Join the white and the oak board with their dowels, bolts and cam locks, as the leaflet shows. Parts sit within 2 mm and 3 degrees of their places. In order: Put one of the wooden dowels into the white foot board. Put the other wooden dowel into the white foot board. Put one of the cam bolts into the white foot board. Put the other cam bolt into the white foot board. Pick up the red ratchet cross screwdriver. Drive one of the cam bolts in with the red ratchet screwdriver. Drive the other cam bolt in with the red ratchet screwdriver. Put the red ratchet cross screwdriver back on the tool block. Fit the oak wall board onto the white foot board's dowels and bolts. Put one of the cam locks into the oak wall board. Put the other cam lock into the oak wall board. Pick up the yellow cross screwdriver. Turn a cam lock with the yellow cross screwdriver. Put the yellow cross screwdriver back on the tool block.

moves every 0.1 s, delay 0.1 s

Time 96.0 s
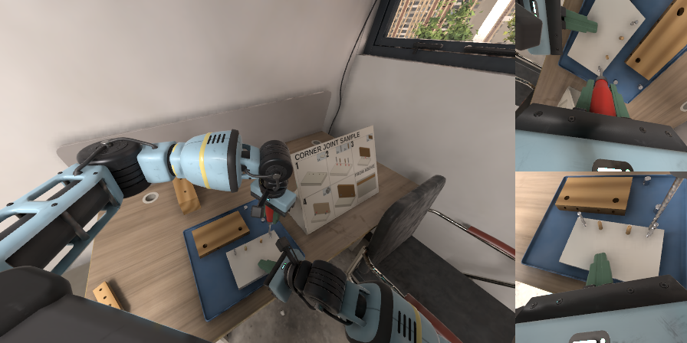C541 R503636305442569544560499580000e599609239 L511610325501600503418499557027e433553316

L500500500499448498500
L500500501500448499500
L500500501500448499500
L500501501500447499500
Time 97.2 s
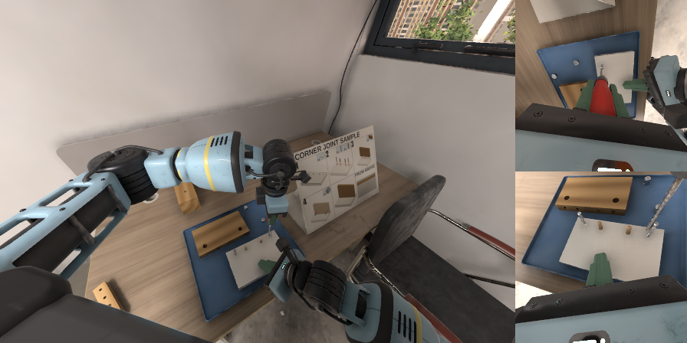C541 R503636305442569544560499580000e599609239 L510610324498600500522501402027e435557315

L500500500500447499500
L500500500500447500500
L500500500500447500500
L501500500500448499500
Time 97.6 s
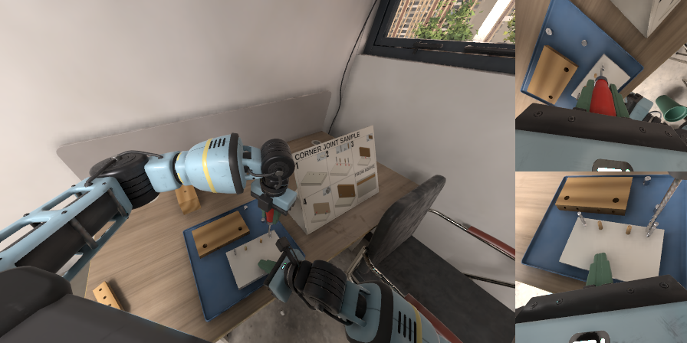C541 R503636305442569544560499580000e599609239 L510610324499600499586500449027e434560315

L501500500500451499500e499503500
L500500501500470500500
hold
L500500501500498500500
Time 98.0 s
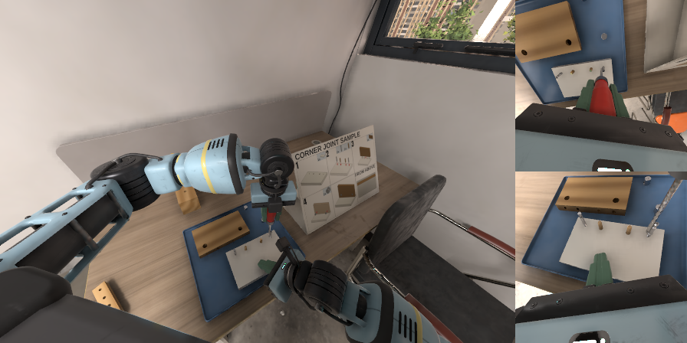C541 R503636304442569544560499580000e599609238 L510610324500600498599500511027e434561315

hold
hold
L500500500500508500500
L500500500500516500500
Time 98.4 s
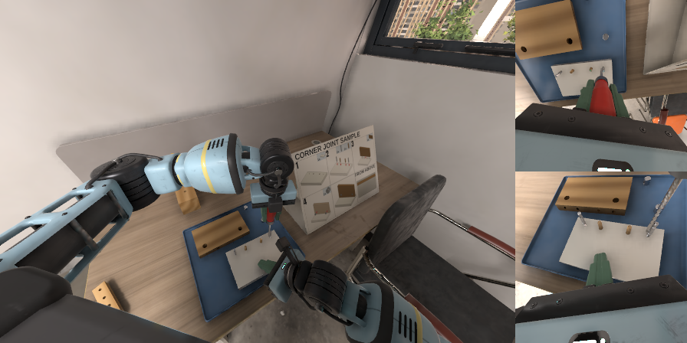C541 R503636304442569544560499580000e599609239 L510610324500600498599500513027e434561315

L500500501500519500500
L500500501500519500500
L501500501500519500500
L501500500500519500500
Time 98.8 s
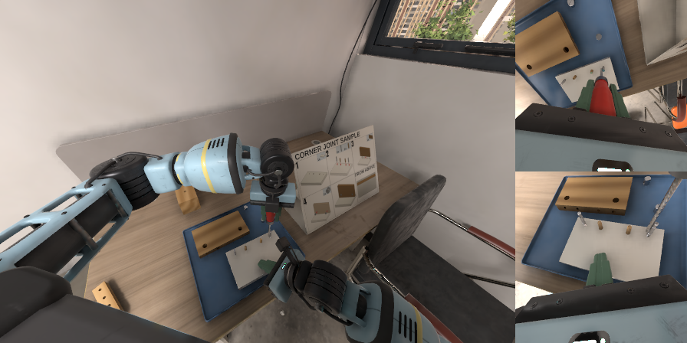C541 R503636304442569544560499580000e599609239 L510610324500600499599500487027e434561315

L500501500499519500500
L500501500499519500500
L500500500499519500500
L500500501500519500500
